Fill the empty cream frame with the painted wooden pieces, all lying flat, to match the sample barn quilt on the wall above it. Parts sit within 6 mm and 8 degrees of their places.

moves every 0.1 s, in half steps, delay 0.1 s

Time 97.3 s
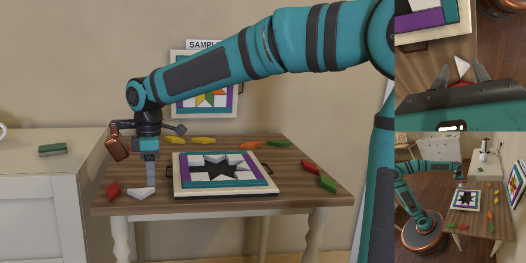C518 R467596429501600500517500401054

R487504496
hold
hold
hold
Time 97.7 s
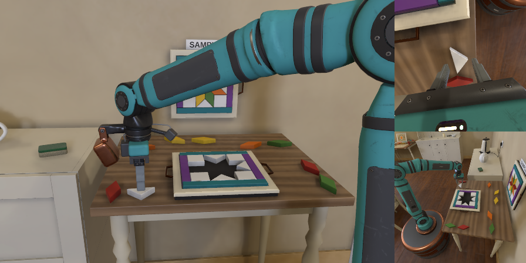C518 R463598428500600500518500402054

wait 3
R504496501
hold
hold
R502498498
hold
R502500498
R502510498
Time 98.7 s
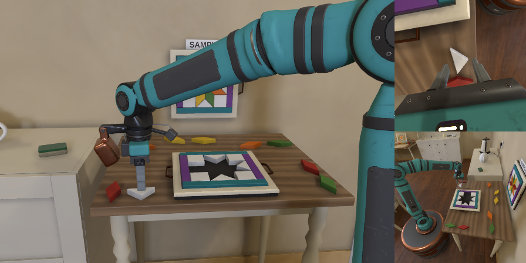C518 R464598428500600500518500402054

R503522496
R503528496500502500500
R502524498
R502516498
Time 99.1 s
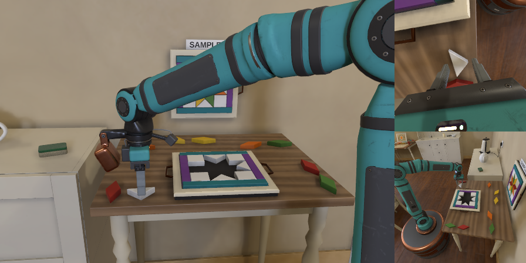C518 R464602428500600500517500401054

R502508498500500500460
R502502498500500500460
R502498500500500502460
R502498500500500502490
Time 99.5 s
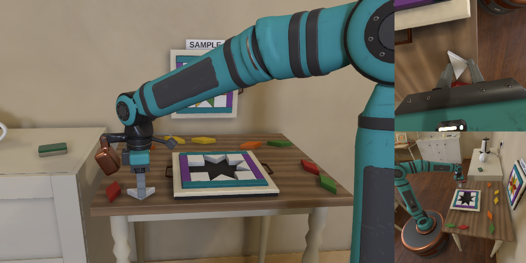C518 R464603428500600500517500401037

R502498500500500500490
R502498498500500500490
hold
hold
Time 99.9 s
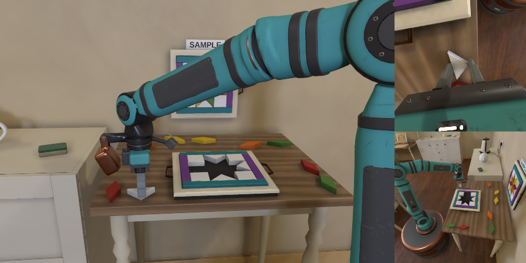C518 R464603428500600500517500401037

R502494498
R502470500
R504446501500498500500
R511434506500490500500
R520442516500480500500
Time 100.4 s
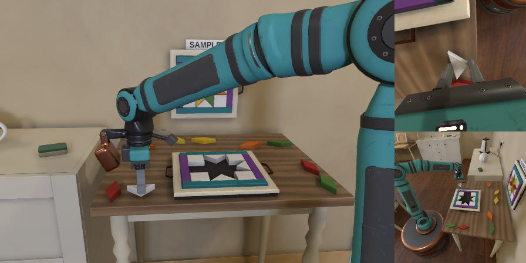C518 R464598428500600500517500402037

R537456531500460500500
R555468547500440500500
R570480560502422501500
R577490566502414501500
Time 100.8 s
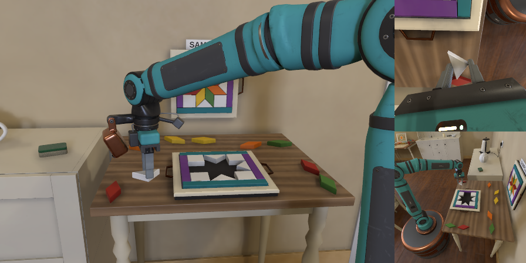C518 R471591434499600499544500410037

R579496568501410498500
R580498569501410498500
R580500570501410499500
R578502569502410499500
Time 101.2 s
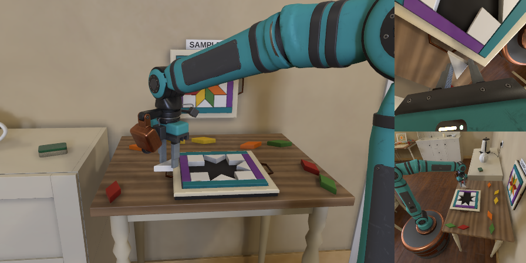C518 R483590445499600500580500441037

R575508566502414499500
R567516560502420499500
R553518545502440498500
R537514528502458498500
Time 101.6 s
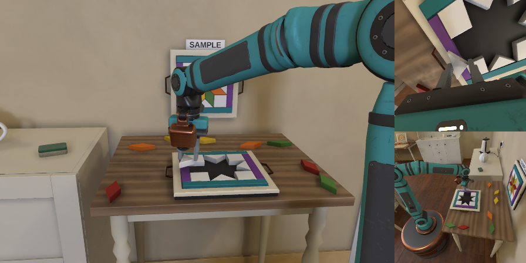C518 R496591457499600499600501490037

R520508514
R508502504
R502500500500498500500
hold
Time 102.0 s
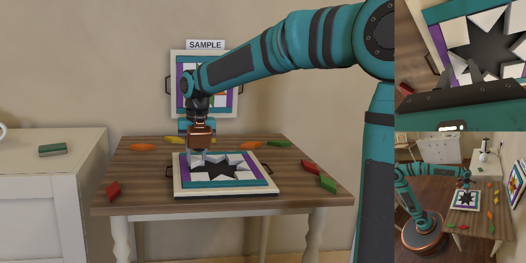C518 R501594461500600500600500509037

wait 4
R498496498
hold
hold
hold
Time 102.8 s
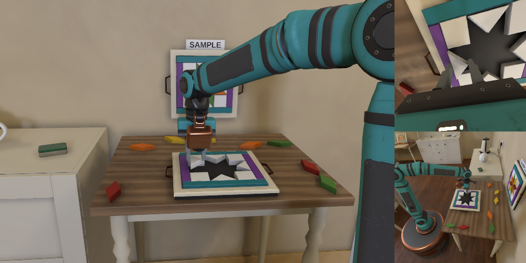C518 R500594461500600500600500509037

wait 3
R500502498
R500508498
R500512498
R500516498
R498516498
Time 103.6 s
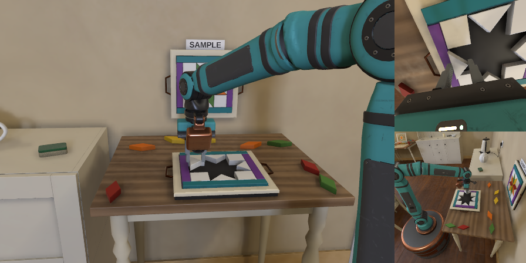C518 R500595461500600500600500509037

R496516498
R496512498
hold
hold
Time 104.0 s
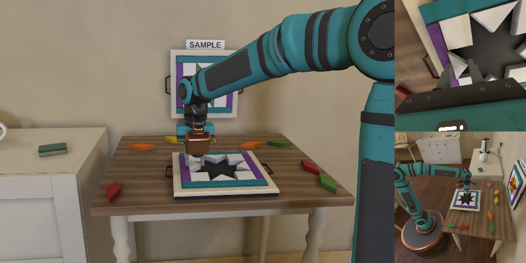C518 R500598461500600500600500509037

hold
R500498498500500500510
R500498498500500500508
hold
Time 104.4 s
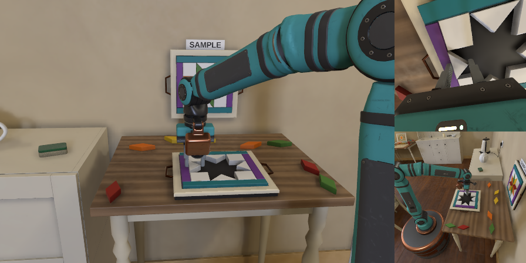C518 R499599461500600500600500509047

hold
hold
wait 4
R502488500
R498476498500500500509
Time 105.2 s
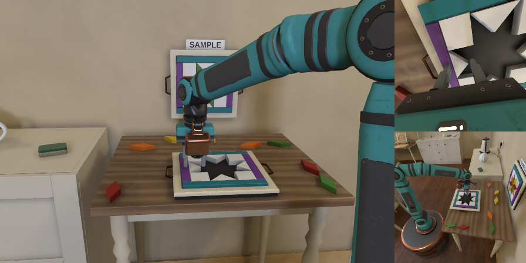C518 R499598461500600500600500509045

R487470491500504500500
R468470481500506500500
R435476464500514500500
R403482449500520500500
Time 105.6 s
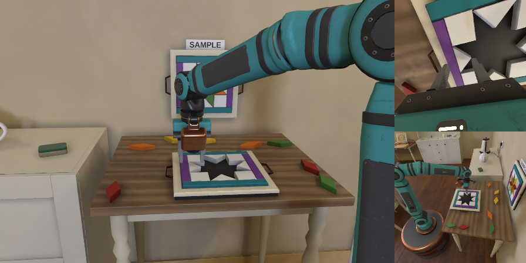C518 R496594459500600500600500506054

R375490436500524500500
R361494428500528500500
R354496424500528502500
R352500422500530502500
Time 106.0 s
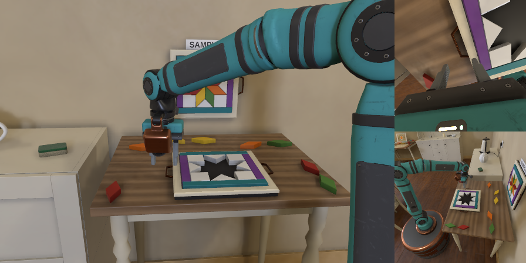C518 R474592448501600500600499491054

R361512427500528502500
R374522433498526502500
R404528449498518502500
R434524465499512502500
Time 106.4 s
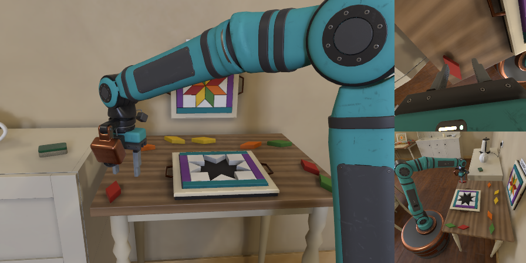C518 R448596434501600500596499473054

R468514482
R487504491
R499498498501502502500
hold
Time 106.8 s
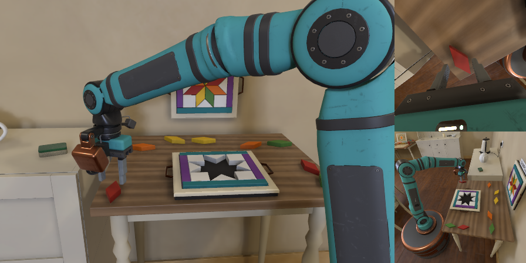C518 R443598432500600500596499471054

hold
hold
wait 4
R506510498
R505522496
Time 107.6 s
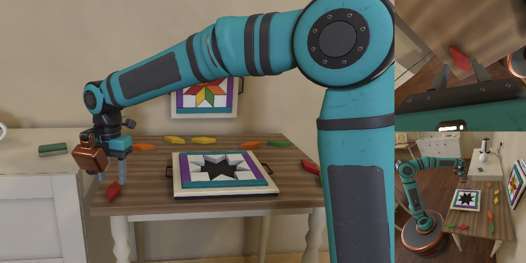C518 R443598432500600500595500470054

R505528496
R503524497
R504514499
R502508499499498503460
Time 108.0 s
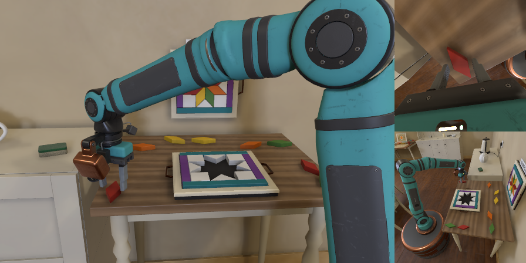C518 R444603432500600500595500470054

R502502499499500503460
R502500499500500500460
R502498499500500500490
R502498499500500500490
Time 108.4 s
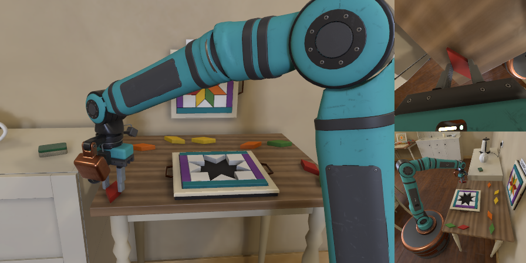C518 R444603432500600500595500470037

R502498499500500500490
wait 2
R502494499
R502470499
R504446499
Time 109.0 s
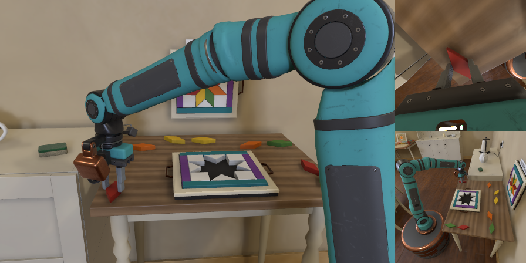C518 R444603432500600500595500470037

R518432503500506500500
R535436510500516500500
R566450523500534500500
R595464535500548500500
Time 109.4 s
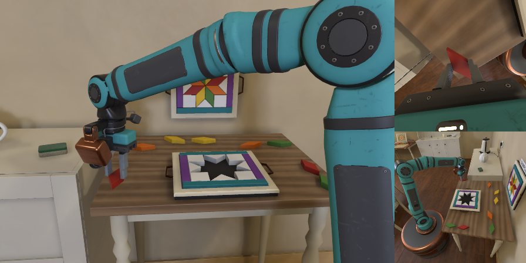C518 R449592434500600500592500462037

R621480545500560500500
R636490549500568500500
R641496552502572499500
R642498552502572499500
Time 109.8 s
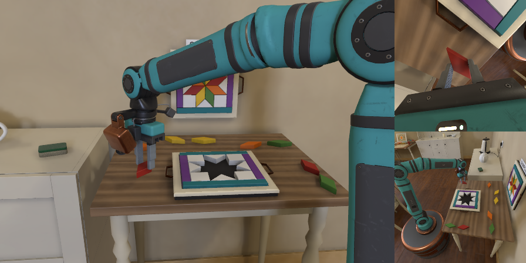C518 R471590442499600499570500429037

R642498553501572499500
R640500552501572498500
R633508547501568498500
R621516544501562498500
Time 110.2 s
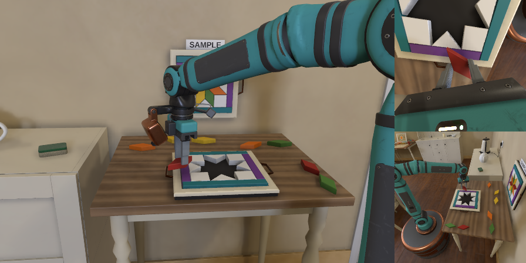C518 R493590451499600500538500407037

R594520533501548498500
R565518522500532498500
R535510512500516498500
R514504504
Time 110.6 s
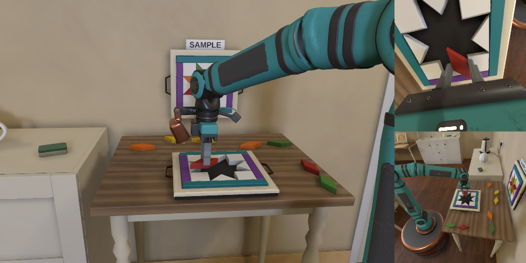C518 R508593456499600500511500401037

hold
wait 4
R498498498
hold
hold
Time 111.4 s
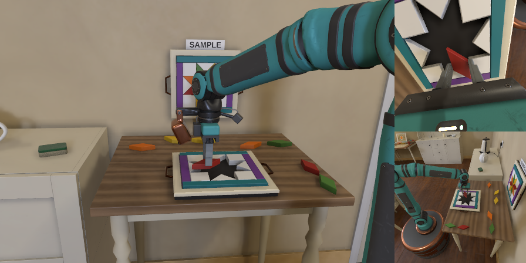C518 R509594457500600500510500400037

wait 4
R504500498
R504504498
R504510498
R502514498
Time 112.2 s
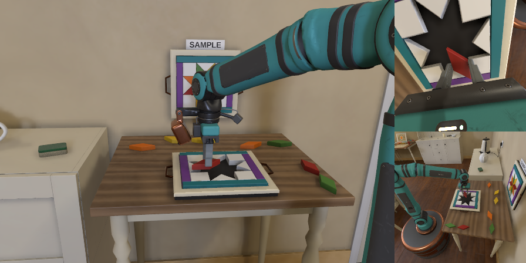C518 R509594457500600500510500400037

R496518496
R491516493
R491512493
R495506493
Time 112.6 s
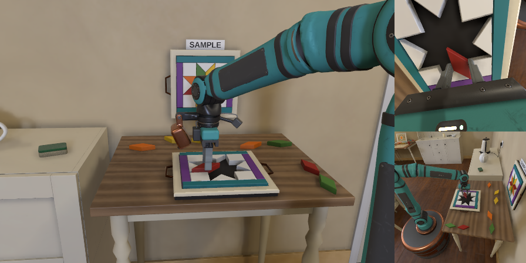C518 R509597456500600500510500400037

hold
hold
hold
R502498500500500500510
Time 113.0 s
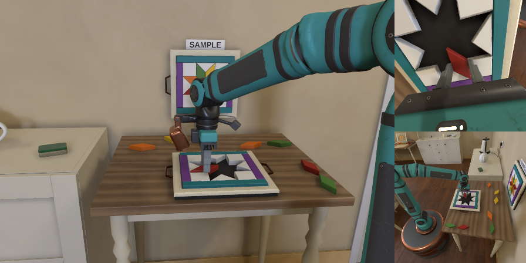C518 R508598456500600500510500400037

R502498500500500500508
hold
R500498498
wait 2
R502486498
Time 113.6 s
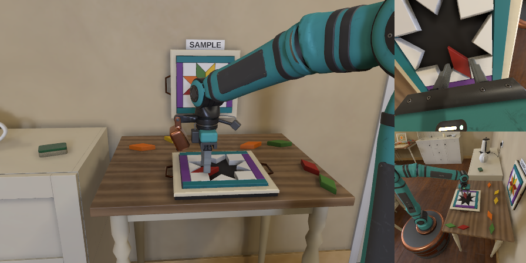C518 R508599456500600500510500400045

R500476500500500500509
R491468509
R478468522500498500500
R453474548500494500500
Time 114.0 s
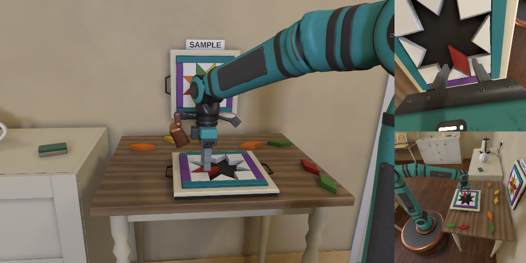C518 R508595456500600500510500400054

R431480570500488500500
R412490591500486500500
R402494600500484500500
R399498604502484500500
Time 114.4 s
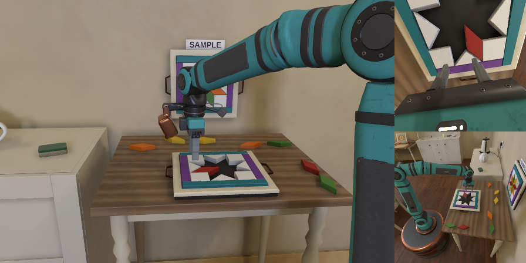C518 R494592470500600499516499401054

R398498604502484500500
R399498606502484500500
R398498606500484502500
R397498606501484502500
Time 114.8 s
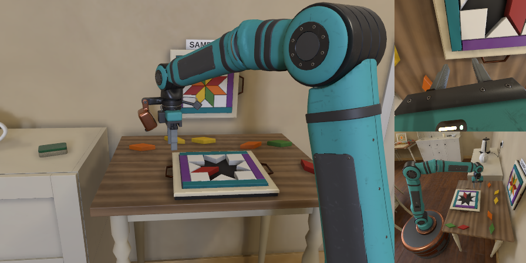C518 R478592486501600500525500403054

R400502605501486502500
R404514600502486501500
R413528591500486500500
R433532569502488501500
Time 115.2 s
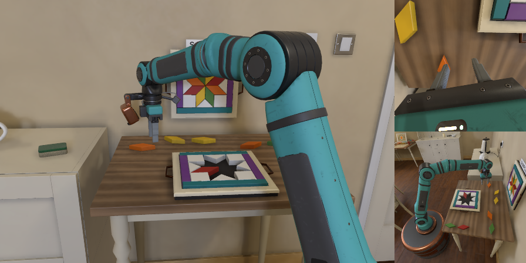C518 R460592505500600500534500406054

R457526546
R480512522
hold
hold
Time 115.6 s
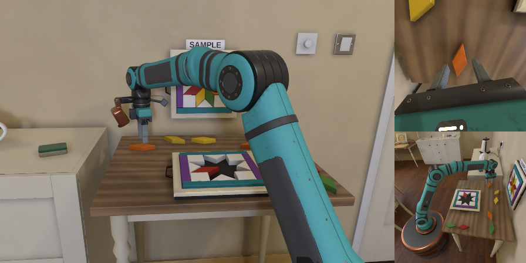C518 R450598515500600500539500408054

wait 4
R503496499
hold
hold
R501508498500498500500
R499522497
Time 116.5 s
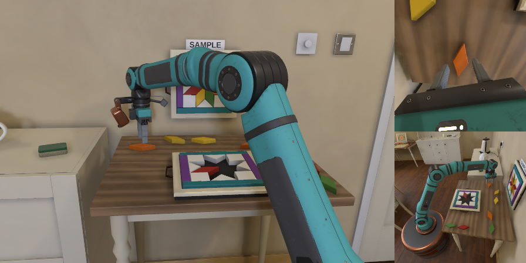C518 R450598515500600500539500408054

R499528497
R501524498
R503514499
R503506499499500502460
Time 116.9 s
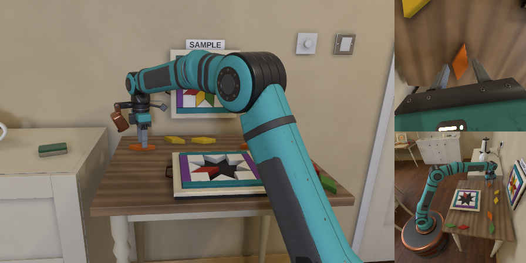C518 R450603515500600500539500408054

R503502499499500502460
R503498499500500500460
R503498499500500500490
R501498498500500500490
R501498498500500500490
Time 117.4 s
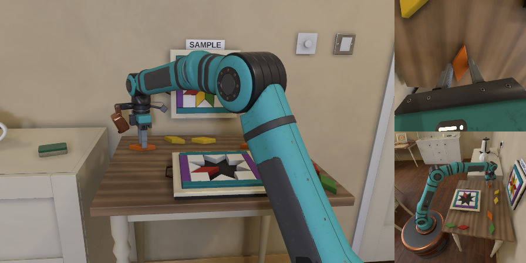C518 R450603515500600500539500408037

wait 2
R503494499
R503470499
R503446497
R514430488
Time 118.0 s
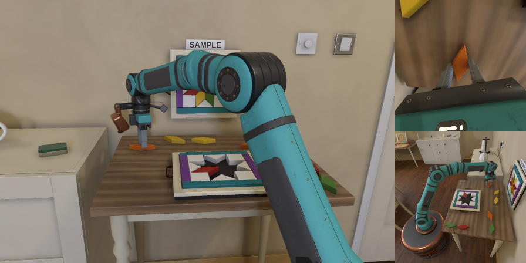C518 R450602515500600500539500408037

R530434476500504500500
R560448452500508500500
R587464428500514500500
R609478408500516500500
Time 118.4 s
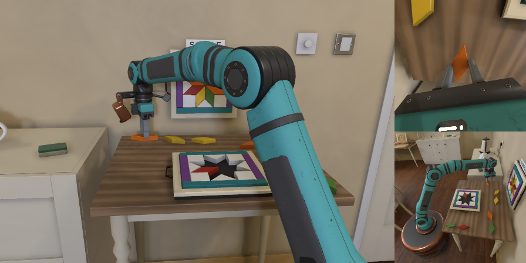C518 R454592511500600500538500407037

R620488398500518500500
R624494395498520499500
R624496393498520499500
R626498392498520499500
